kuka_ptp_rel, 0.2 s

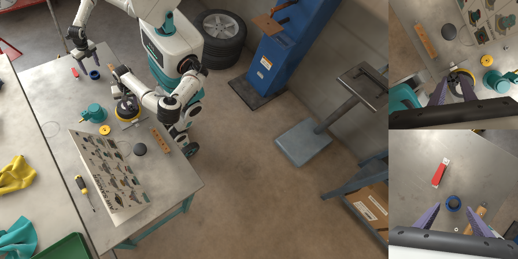R joints 101 65 -109 114 -89 80 -61, 410 -308 75, 0 0 -100, -95 -32 0, 82. L joints 115 34 -107 122 -73 78 155, 349 114 153, 0 1 -100, 95 -31 -1, 37. Torso joints 396. Base. Camera 526 801 1203, -32 -34 -88, -83 56 8

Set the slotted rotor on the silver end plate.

R: PTP_REL {A1 0.02, A2 0.00, A3 0.00, A4 0.05, A5 -0.01, A6 0.02, A7 0.05}
L: PTP_REL {A1 -0.51, A2 -8.67, A3 2.64, A4 -5.60, A5 2.20, A6 0.19, A7 2.39}
L: GRIP(27.1)
